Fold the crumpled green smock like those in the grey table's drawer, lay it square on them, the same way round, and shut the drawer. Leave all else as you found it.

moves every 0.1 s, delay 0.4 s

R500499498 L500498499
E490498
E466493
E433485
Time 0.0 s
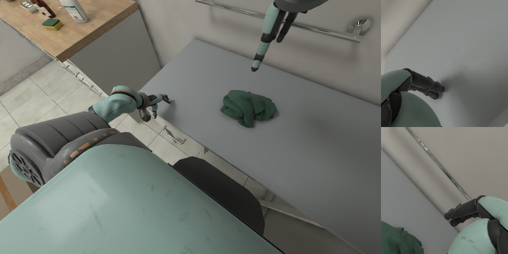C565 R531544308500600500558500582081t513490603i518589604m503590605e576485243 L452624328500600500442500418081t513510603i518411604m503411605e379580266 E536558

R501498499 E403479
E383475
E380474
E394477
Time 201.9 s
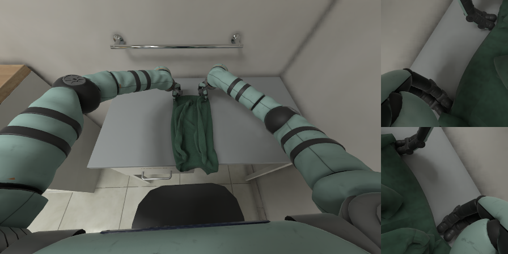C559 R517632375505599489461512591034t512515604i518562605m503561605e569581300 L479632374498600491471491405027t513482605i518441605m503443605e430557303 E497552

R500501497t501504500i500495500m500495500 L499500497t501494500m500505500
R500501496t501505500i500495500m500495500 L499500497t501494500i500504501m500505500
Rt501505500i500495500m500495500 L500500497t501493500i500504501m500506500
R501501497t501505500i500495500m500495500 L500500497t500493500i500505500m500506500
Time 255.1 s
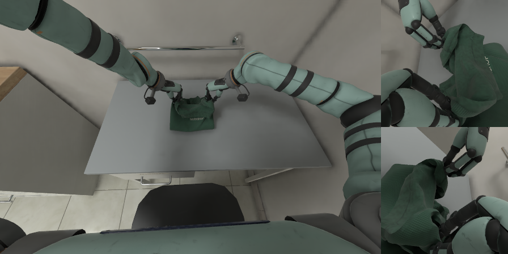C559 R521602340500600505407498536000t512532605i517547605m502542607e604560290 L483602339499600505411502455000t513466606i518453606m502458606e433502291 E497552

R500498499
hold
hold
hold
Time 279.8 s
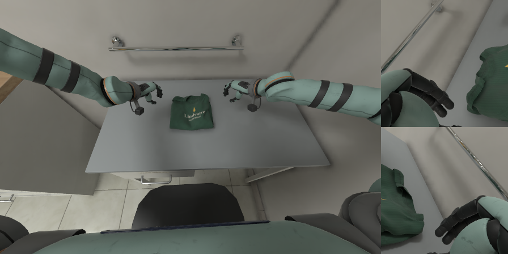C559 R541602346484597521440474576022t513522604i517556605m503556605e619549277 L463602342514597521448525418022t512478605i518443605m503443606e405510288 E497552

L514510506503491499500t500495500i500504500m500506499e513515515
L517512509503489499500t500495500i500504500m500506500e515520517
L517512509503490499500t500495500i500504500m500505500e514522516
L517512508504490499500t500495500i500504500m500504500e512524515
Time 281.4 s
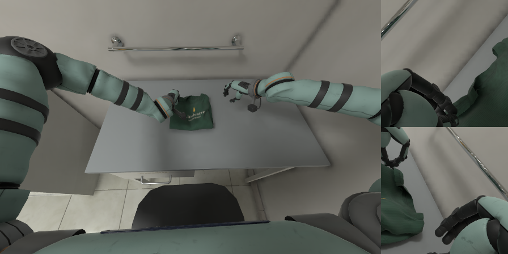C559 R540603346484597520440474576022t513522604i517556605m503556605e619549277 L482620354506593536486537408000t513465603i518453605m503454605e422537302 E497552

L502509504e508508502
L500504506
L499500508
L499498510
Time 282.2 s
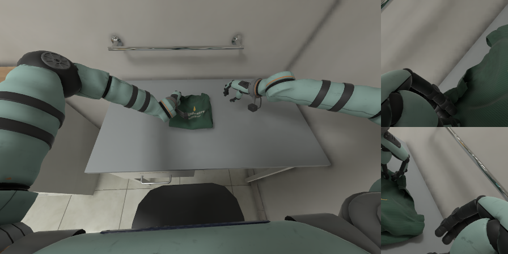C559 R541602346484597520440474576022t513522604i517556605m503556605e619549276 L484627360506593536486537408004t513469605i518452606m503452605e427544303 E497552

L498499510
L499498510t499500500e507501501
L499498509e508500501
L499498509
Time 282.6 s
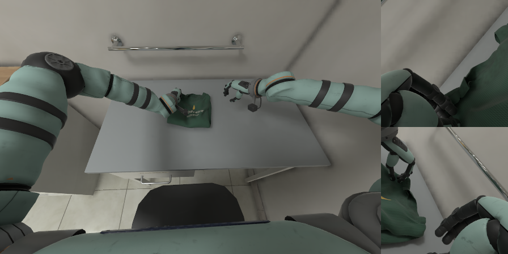C559 R541602346484597520440474576022t513522604i517556605m503556605e619549276 L483627365506593536486537408004t513469605i518452606m503452605e428544303 E497552

L499498509
L498498508
L498497508
L499497509t500500499
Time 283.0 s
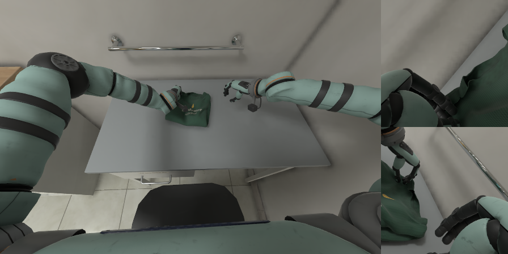C559 R541602346484597520440474576022t513522604i517556605m503556605e619549277 L483627370506593536486537408004t512469605i518452606m503452605e430545304 E497552

L499498509
L499498508
L498496508
L497492505
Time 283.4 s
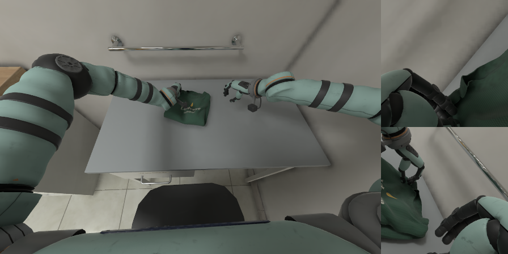C559 R540603346484597520440474576022t513522604i517556605m503556605e619549276 L483627374506593536486537408004t512469605i518452606m503452605e431545304 E497552

L497489502
L497487501t501500501e502490500
L496486500t500500501
L496486500
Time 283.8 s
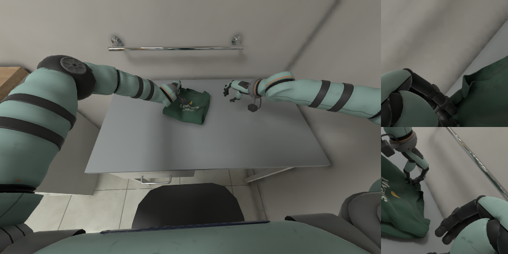C559 R540603346484597520440474576022t513522604i517556605m503556605e619549276 L482626378506593536486537408004t512469604i518452606m503452605e433546304 E497552

L495486499
L490485489500503500500
L483484480500505500500
L479484475500506500500
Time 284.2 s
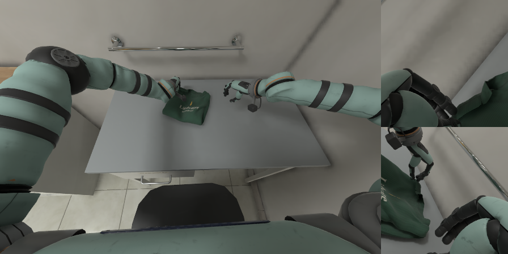C559 R541603346484597520440474576022t513522604i517556605m503556605e619549276 L481621379506593537486537408005t513470605i518452606m503452605e432542304 E497552

L479484474500506500500e471481490
L480484474500506500500
L480485474500506500500
L480484475500506500500
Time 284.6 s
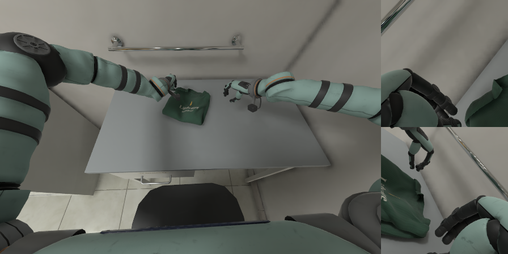C559 R540603346484597520440474576022t513522604i517556605m503556605e619549276 L476615373508593536481537409004t512469605i518452606m503452605e424536302 E497552

L480485475499506500500
L480485474499506500500e474487482
L482485476500506500500e476488482
L489491485e486493488
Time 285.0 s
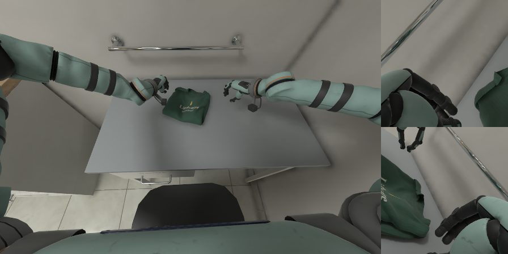C559 R541602346484597520440474576022t513522604i517556605m503556605e619549276 L468608362511593536473538412004t512469605i518452606m503452605e411528297 E497552

L496496494
hold
L500499500
hold
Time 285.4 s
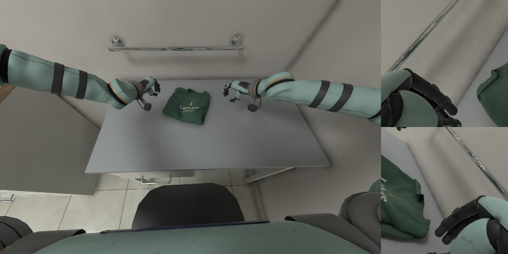C559 R541603346484597521440474576022t513522604i517556605m503556605e619549277 L460603353514593535466538414004t512469605i518452606m503452605e399523289 E497552

hold
hold
L499499498
hold
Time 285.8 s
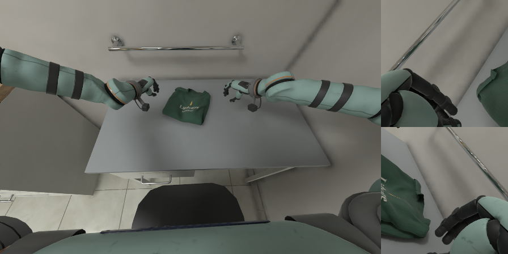C559 R541603346484597520440474576022t513522604i517556605m503556605e619549276 L460602352514593535465537414004t512469605i518452606m503452605e397522287 E497552

hold
hold
R502498498500499500500 L508502494499500500500t500505500i500495500m500495500
R505498497500498499500 L516505489498499501500t500510500i500489500m500489500
R507499496499497499500 L519507488498498501500t500515500i500485500m500486500
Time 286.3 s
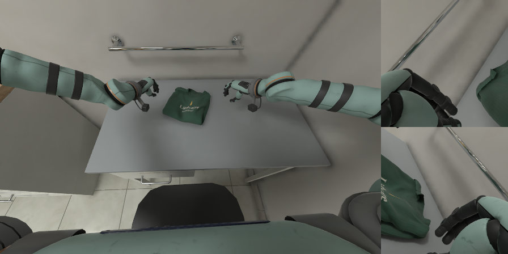C559 R541603346484597520440474576022t513522604i517556605m503556605e619549277 L460602352514593535465537414004t512469605i518452606m503452605e397522287 E497552

R507499496499497500500 L520507488498499501500t500518500i500482500m500483500e519502512
R506498497499497500500 L519507488497499501500t500515500i500486500m500486500
R505498496499496499500 L518507489497499501500
R505499496499497499500 L518507488498499501500
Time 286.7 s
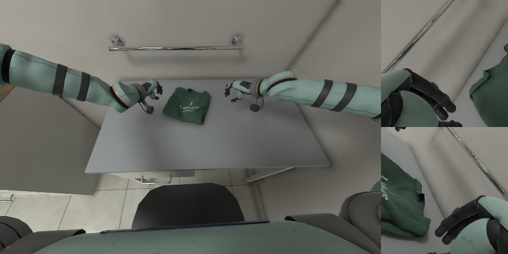C559 R542602345484597520438475575022t513522604i517556605m503556605e620548276 L464604349513594533466535413017t512475605i518446606m503446605e400522289 E497552

R505498497499497499500 L518507488498499501500
R506498496500497499500 L518507488498499501500e519503509
R506498496500497499500 L518507488498499501500e521504509
R506499496499497499500 L519507488498499501500e519505508
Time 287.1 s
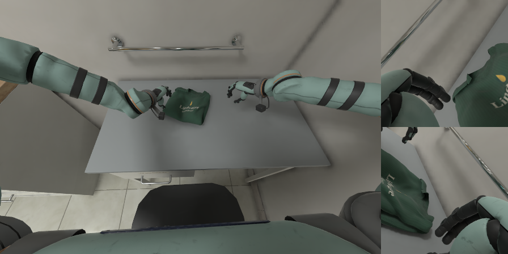C559 R545603344484597517434476572022t513522604i517556605m503556605e621544274 L473609344511595529467531411049t512491605i518430606m503430605e407523294 E497552

R505499496499497499500 L519507488497498500500e520508508
R505497497499497499500 L518507488497498500500e520506507
R505498496499497500500 L516509489498499501500
R504497496500497500500 L510509495
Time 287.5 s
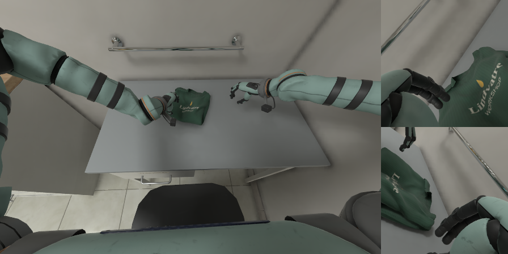C559 R548603343485598516431478569022t513522604i517556605m503556605e622542273 L481613339509596526468528409050t512492605i518429606m503429605e415525298 E497552

R503499495500497500500 L503513500
R502499495 L500514503
R502499496500498500500 L500515503
R503498496500497499500 L501515503e506513503
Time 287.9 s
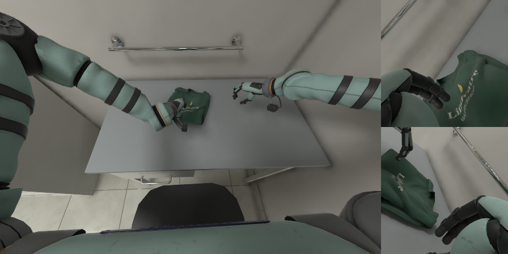C559 R551602342484598514428479566022t513522604i517556605m503556605e622540271 L489617335507597523470524408051t512492605i518429606m503429605e424528301 E497552

R503498495 L501514503
R501498496500499500500 L500509502500500500500
R499498498 L499505500
L499504500
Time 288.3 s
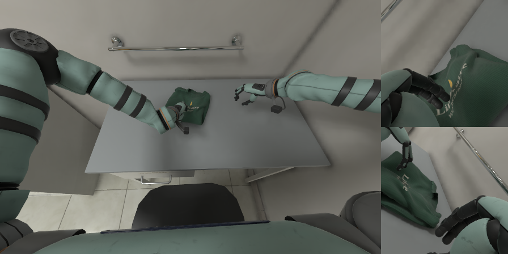C559 R552602340484598513425479563022t513522604i517556605m503556605e623540270 L490624336507597523470524408051t512492605i518429606m503429605e425535302 E497552

L499504500
L500504500
L500504500
hold
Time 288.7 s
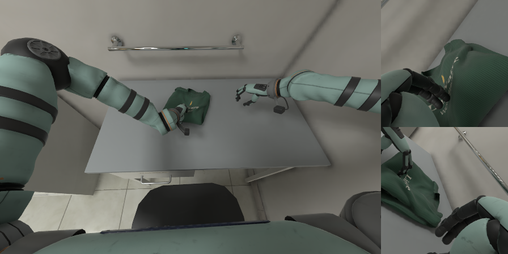C559 R553602339484598513424479562022t513522604i517556605m503556605e624539268 L490628337507597523470524408051t512492605i518429606m503429605e427538303 E497552

hold
hold
Lt501500500
hold
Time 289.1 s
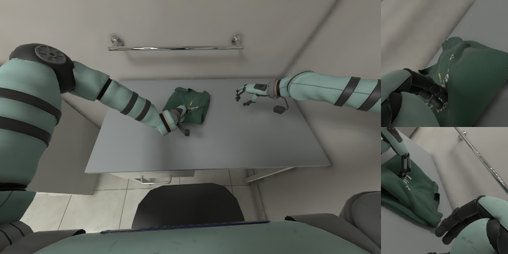C559 R553602339484598513424479562022t513522604i517556605m503556605e624539268 L490630338507597523470524408051t512493605i518429606m503429605e427541303 E497552

Lt501499499
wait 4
Lt500501501
hold
hold
hold
Lt499501500
hold
hold
hold
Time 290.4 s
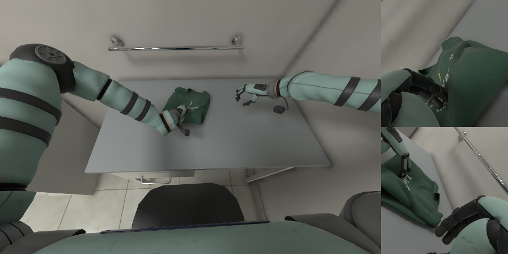C559 R553602340484598513424479562022t513522604i517556605m503556605e624539269 L490630338507597523470524408049t513491605i518429606m503429605e427541303 E497552

Lt499502500
hold
hold
Lt499502499
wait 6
Lt500500501
hold
hold
hold
R498499499 Lt501500500
hold
hold
hold
hold
hold
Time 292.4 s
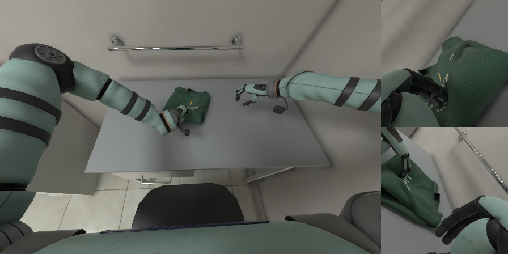C559 R553602340484598513424479562022t513522604i517556605m503556605e623540269 L490630338507597523470524408050t512492605i518429606m503429605e427541303 E497552

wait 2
Lt501499500
hold
Lm500501500
L499500500t500495500i500504500m500505500
L499500501
Li500504500m500505500
L500500501t500496500i500505500m500505500
Lt500496500i500505500m500505500
Lt500496500i500505500m500505500
L500500501501500499500t500496500i500506500m500505500
Lt500496500i500506500m500505500
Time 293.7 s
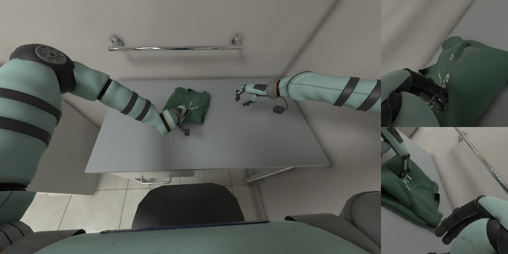C559 R553602340484598513424479562022t513522604i517556605m503556605e623540269 L490630338507597523470524408043t513488605i518433606m503434605e427541303 E497552

Lt500496500i500507500m500505500
L500499501t500495500i500507500m500505500
L500499501t500495500i500507500m500505500
L500499501500500500500t500495500i500508499m500505500
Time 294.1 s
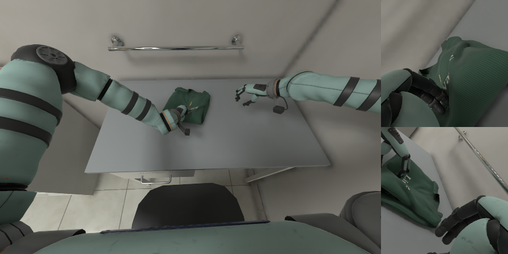C559 R553602340484598513424479562022t513522604i517556605m503556605e623540269 L490631339508597523470524408033t513485605i518438606m503440605e427541303 E497552

Lt500495500i500508499m500505500
L499499500t500495500i500508499m500505500
Lt500495500m500506500
L500499500t500494500i500506500m500506500
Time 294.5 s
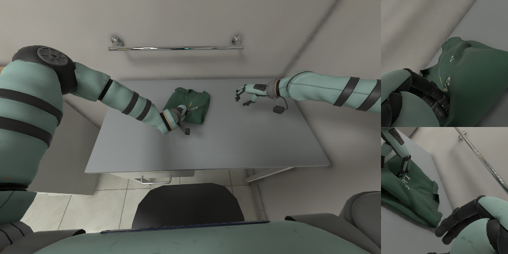C559 R553602340484598513424479562022t513522604i517556605m503556605e623540269 L491631339508597523470525408022t513480605i518445606m503446605e427542303 E497552

Lt500494500i500506500m500506500
L500499500t500493499i500506499m500506499
Lt500493500i500508498m500506500
Lt500492499m500506499
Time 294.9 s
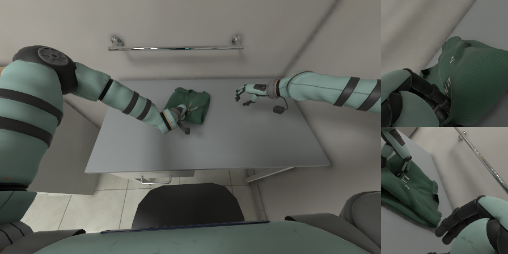C559 R553602339484598513424479562022t513522604i517556605m503556605e624540269 L491631340508597523470524408011t513476605i518453606m503452606e427542303 E497552

Lt501489497i499507497m500504498
Lt502477491i497515493m501508495
Lt504468485i496521489m502512493
Lt504467484i496522489
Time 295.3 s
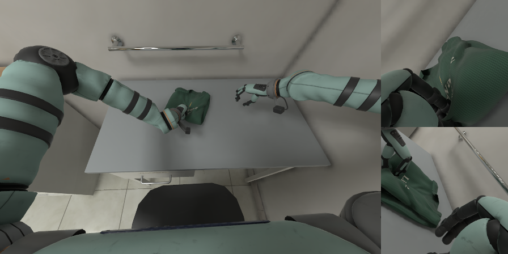C559 R553602340484598513424479562022t513522604i517556605m503556605e624540269 L491631340508597523470524408003t512473605i518456606m503457606e428542303 E497552

hold
hold
hold
hold
hold
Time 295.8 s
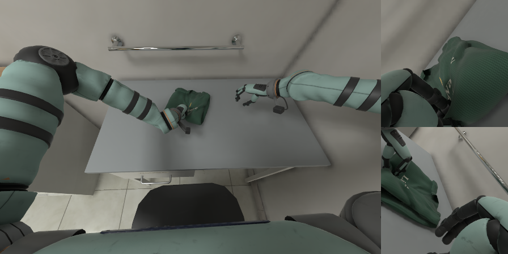C559 R553602340484598513424479562022t513522604i517556605m503556605e624540269 L491631340508597523470524408000t512471605i519458605m502458606e428542303 E497552

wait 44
R498498498500499500500 L497499495500503500500e500497500
R497498498500498500500 L495498490500506500500
R497498498500498500500 L494497489500506500500
R497498498500497500500 L494497488500506500500
R497498498500497500500 L494497488500507500500
R497499498500498500500 L495497489500507500500
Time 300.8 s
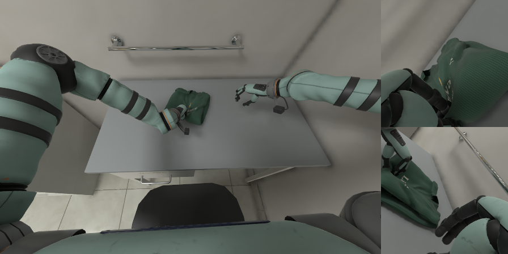C559 R552602339484598513424479561022t513522604i517556605m503556605e623540269 L490631339508597523467524409000t512471605i518458605m502458606e427541303 E497552

R497499498500498500500 L495497489500507500500
R497498498501497500500 L494497489500507500500
R496498498501497500500 L493498489500507500500
R495499498500498500500 L492498490500507500500
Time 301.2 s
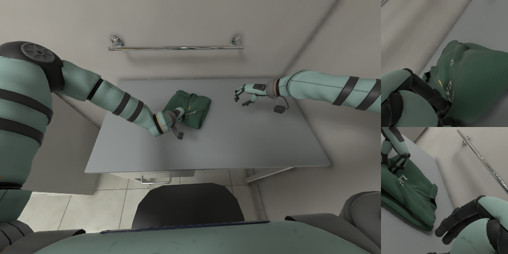C559 R552602339483598512421479558022t513522604i517556605m503556605e623540269 L488630334511597522458524413000t512471605i518458605m502458606e423539302 E497552

R494498498500498500500 L493498490500507500500e492496497
R495498497500497499500 L493498490500507500500e492496497
R495499497500497499500 L492499490500507500500e490499496
R495499498500498500500 L492499491500507500500e490499496
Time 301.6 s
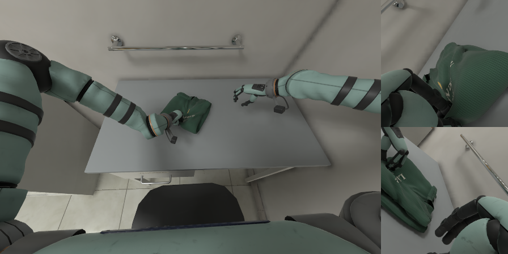C559 R550602339482598512419479555022t513522604i517556605m503556605e623541269 L486629330513597521449524418000t512471605i518458605m502458606e418538301 E497552

R495498498500498500500 L493499490500507500500e489499496
R495498497500497500500 L492499490499507500500e490499496
R494498497500497500500 L491499491499507500500e491497496
R494498497500498500500 L491498492500506499500
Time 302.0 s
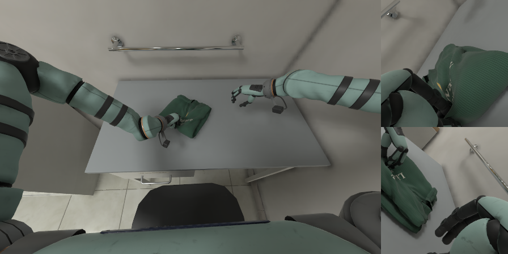C559 R548603338483598511417479551022t513522604i517556605m503556605e623542271 L483630326515597520440525424000t512471605i518458605m502459606e414538300 E497552

R494498497500498500500 L492498492500506499500
R494498497500497500500 L491499492500507500500
R494498497500497500500 L491499492500507500500
R494499497500498500500 L491499492500507500500
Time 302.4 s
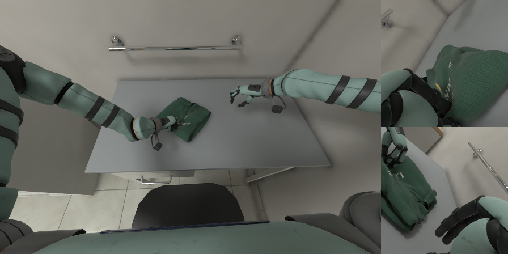C559 R547602337482598510415479548022t513522604i517556605m503556605e622543272 L480630322517597517432524430000t512471605i518458605m502459606e409536297 E497552

R494499497500498500500 L490499492500507500500
R494499497500497500500 L491499492500507500500
R494498497500497500500 L491498492500507500500
R493498497500498500500 L490498493500507500500
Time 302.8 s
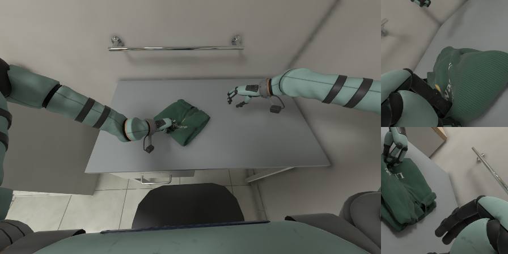C559 R544602336482598509413479545022t513522604i517556605m503556605e622544273 L476629319519597516426525438000t512471605i518458605m502459606e403536295 E497552

R493498497500498500500 L490499493500507500500
R493498496500497500500 L490499494500507500500
R493498496500497500500 L490498494500507500500
R493499497501498500500 L489499494500507500500e486505489
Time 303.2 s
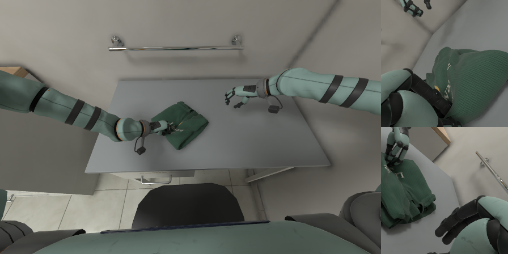C559 R542602336481598509411479541022t513522604i517556605m503556605e621544274 L472629316520597514419524446000t512471605i518458605m502459606e398537291 E497552

R493499497501498500500 L490499494500507500500
R494498497500497500500 L490499493499507500500
R493498497500497500500 L491498494500507499500
R492498496500498500500e496499506 L490498496500507499500
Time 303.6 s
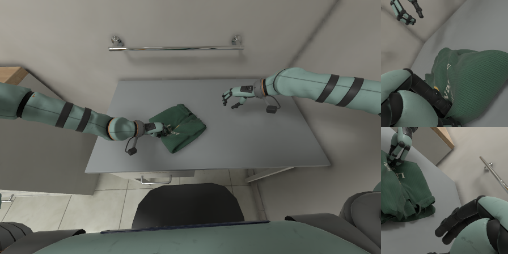C559 R539602335481598508410479538022t513522604i517556605m503556605e620545275 L468629313521597512414524455000t512471605i518458605m502459606e391538287 E497552

R492498496500498500500 L490499496500506500500
R493498497500497500500 L489499496500506500500e482526475
R493499497500497500500 L489499496500507500500e484526475
R493499496500498500500 L488499496501507500500e489520480
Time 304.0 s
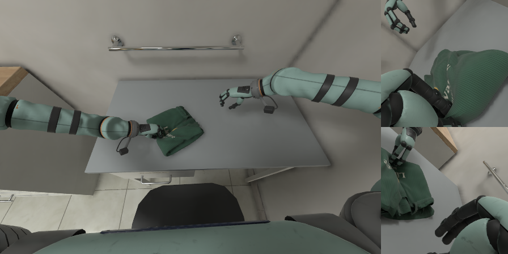C559 R536602334481598507408479534022t513522604i517556605m503556605e619546277 L463629311523597509410525465000t512471605i518458605m502459606e384542280 E497552

R493499496500498500500 L489499495500507500500e493514486
R493498497500497500500 L490498496500507500500e495509490
R493499497500497500500 L490499497500507500500e497507493
R492499496500498500500 L489499498500507500500
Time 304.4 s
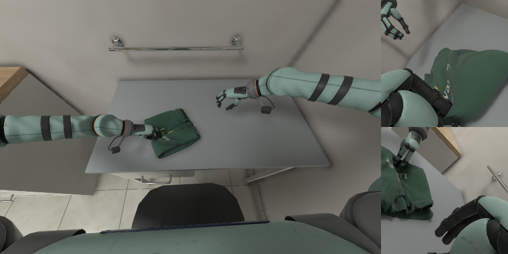C559 R533603333480598507407479531022t513522604i517556605m503556605e618546279 L458630310523597506406524474000t512471605i518458605m502459606e376552270 E497552

R492498496500498500500 L489498498500506500500
R492498496500497500500 L489499498500506500500
R492499496500497500500 L489499498500507500500
R492499496500498500500 L490498499500507500500
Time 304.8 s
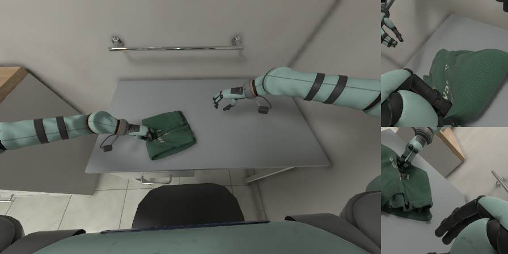C559 R530603332480598506406479527022t513522604i517556605m503556605e616547281 L453630308524597504404524484000t512471605i518458605m502459606e373557264 E497552

R492498496500498500500 L489499499500507500500
R493498496500497500500 L490499498500507500500
L494498498
R499499499
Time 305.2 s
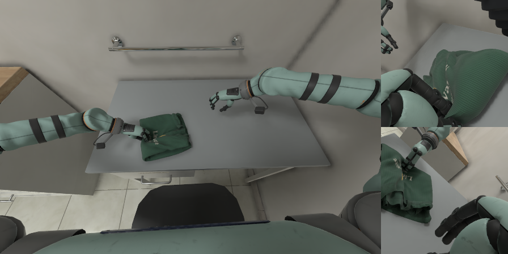C559 R526603330480598505405480523022t513522604i517556605m503556605e615547283 L448630308524597502403524494000t512471605i518458605m502459606e372558262 E497552

hold
hold
hold
hold
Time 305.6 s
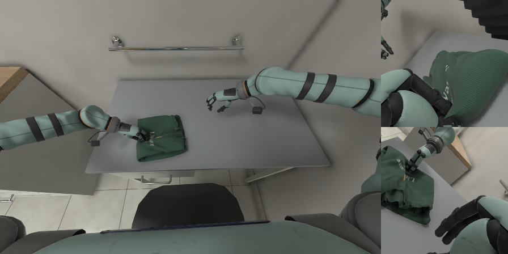C559 R524602329480598504404480520022t513522604i517556605m503556605e614548284 L445630308525597500403525501000t512471605i518458605m502459606e372558261 E497552

L501499500
R501498499
hold
hold
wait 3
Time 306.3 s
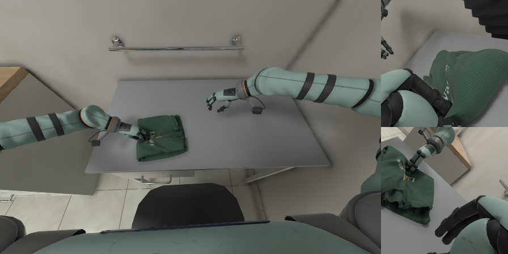C559 R524602329480598504404480521022t513522604i517556605m503556605e614548284 L445630308524597500403524501000t512471605i518458605m502459606e372558262 E497552

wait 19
R486501499501496497500t500497500i500503500m500503500
R472504499501492493500t500492500i500509500m500509500
R466504501500491492500t500487500i500514500m500514500
R466504501500491492500t500483500i500517500m500516500
R467503500501492492500t500483500i500517500m500517500
R467503499501492492500
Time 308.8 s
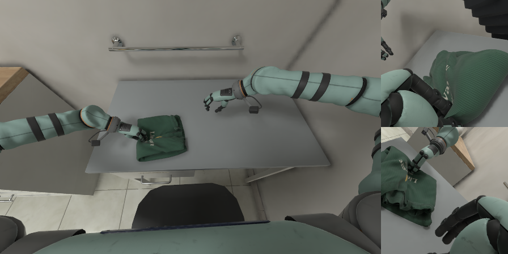C559 R519603330483598504403483516024t513521604i517558605m503558605e611548287 L445630308524597500403524501000t512471605i518458605m502459606e372558262 E497552

R468504499500491492500t500493500e460497522
R468504499500491493500
R467504500501491493500
R469504500501492493500
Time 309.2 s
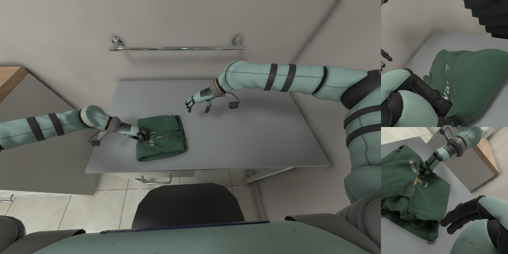C559 R505606330495600502400495503062t513503605i517577606m503577605e597549298 L445630308524597500403524501000t512471605i518458605m502459606e372558262 E497552

R476508498501494494500
R484513497501495496500
R488515497500496497500
R488515497500497497500
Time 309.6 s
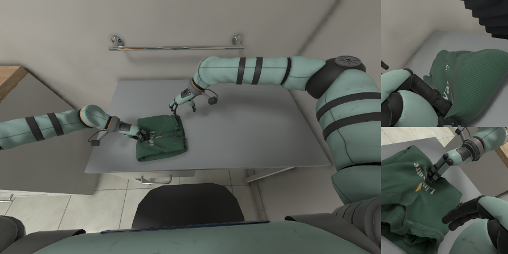C559 R491608330507600502401507489070t512498605i517581605m503581605e579548307 L445629308524597500403524501000t512471605i518458605m502459606e372557261 E497552

R487515497501497497500
R488514497501497497500
R494511498
R500508500500499500500
